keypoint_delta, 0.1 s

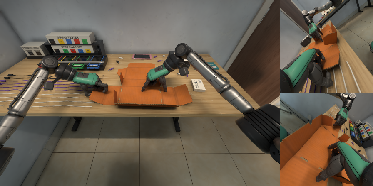R 72 383 407, 2 100 1, -100 2 3, 72, tips 15 -12 123, 15 105 124, 6 43 74, -10 40 66, -22 39 60. L -204 391 381, 22 98 4, -97 22 -14, 30, tips 15 -16 107, 16 -79 108, 6 -43 74, -10 -40 66, -21 -39 60. Base. Head 0 31. Camera 1197, 0 71 71, 100 0 0

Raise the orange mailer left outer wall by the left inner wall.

R498513499495496498526503496t500500500i505486504m500500499r500500500l500500499 L524492500496500500504498501t500500500i500500500m500500500r500500500l500501499
